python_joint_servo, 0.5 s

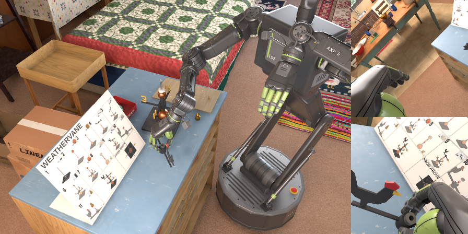R joints 61 18 -69 72 26 -76 79, 631 -96 70, 4 10 -99, 92 -40 -1, 19, tips 15 27 124, 25 61 126, 6 62 125, -10 40 59, -21 40 53. L joints 125 49 -88 129 89 -102 94, 383 180 389, 0 0 -100, -95 -31 0, 96, tips 15 12 123, 21 -106 124, 4 -106 125, -13 -107 122, -28 -104 102. Torso joints 429. Base. Camera 1077 639 1059, -42 -59 -69, -81 58 -1
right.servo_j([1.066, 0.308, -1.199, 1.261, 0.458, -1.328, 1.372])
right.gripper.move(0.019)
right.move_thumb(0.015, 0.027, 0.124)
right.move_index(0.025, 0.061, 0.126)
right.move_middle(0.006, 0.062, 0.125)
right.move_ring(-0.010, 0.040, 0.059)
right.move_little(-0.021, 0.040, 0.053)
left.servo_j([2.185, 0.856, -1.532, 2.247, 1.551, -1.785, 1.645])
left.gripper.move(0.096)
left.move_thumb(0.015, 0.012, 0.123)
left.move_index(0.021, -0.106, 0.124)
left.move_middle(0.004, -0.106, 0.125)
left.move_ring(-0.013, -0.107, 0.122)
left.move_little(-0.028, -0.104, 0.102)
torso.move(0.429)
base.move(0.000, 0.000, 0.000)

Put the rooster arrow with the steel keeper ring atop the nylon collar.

right.servo_j([1.165, 0.516, -1.089, 1.409, 0.681, -1.327, 1.044])
right.gripper.move(0.004)
right.move_thumb(0.017, 0.049, 0.117)
right.move_index(0.021, 0.049, 0.122)
right.move_middle(0.006, 0.052, 0.121)
right.move_ring(-0.010, 0.042, 0.056)
right.move_little(-0.021, 0.041, 0.051)
